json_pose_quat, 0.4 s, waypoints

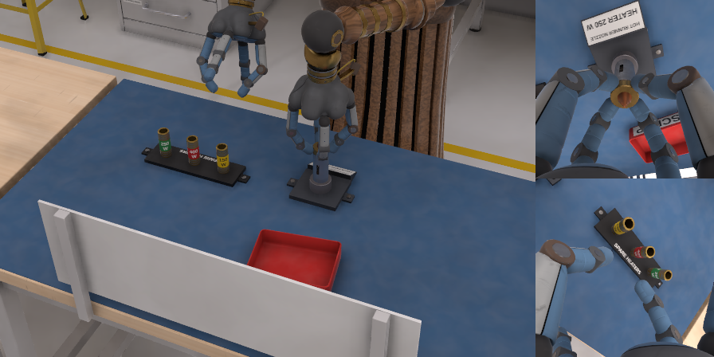R 538 -247 169, 60 -1 -80, -1 -100 0, 47, tips 0 -33 179, 144 0 159, 0 33 179, -144 0 159. L 643 -6 127, 0 0 -100, -34 94 0, 28, tips 0 24 178, 24 1 178, 1 -23 178, -23 -1 178. Camera 2093 344 1307, -73 -24 -65, -29 96 -3
{"right": {"position": [0.538, -0.247, 0.169], "rotation": [0.003, 0.948, -0.006, 0.317], "gripper": 0.047, "thumb": [0.000, -0.033, 0.179], "index": [0.144, 0.000, 0.159], "middle": [0.000, 0.033, 0.179], "ring": [-0.144, 0.000, 0.159]}, "left": {"position": [0.643, -0.006, 0.127], "rotation": [0.000, 0.172, -0.985, 0.001], "gripper": 0.028, "thumb": [0.000, 0.024, 0.178], "index": [0.024, 0.001, 0.178], "middle": [0.001, -0.023, 0.178], "ring": [-0.023, -0.001, 0.178]}}

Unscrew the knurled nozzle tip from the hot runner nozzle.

{"right": {"position": [0.537, -0.247, 0.169], "rotation": [0.003, 0.948, -0.004, 0.317], "gripper": 0.046, "thumb": [0.000, -0.032, 0.178], "index": [0.146, 0.000, 0.158], "ring": [-0.146, 0.000, 0.158]}, "left": {"position": [0.642, -0.006, 0.128], "rotation": [0.000, 0.540, -0.841, 0.000], "gripper": 0.013, "thumb": [0.000, -0.006, 0.158], "index": [-0.018, 0.000, 0.146], "middle": [-0.001, 0.019, 0.145], "ring": [0.019, 0.001, 0.145]}}
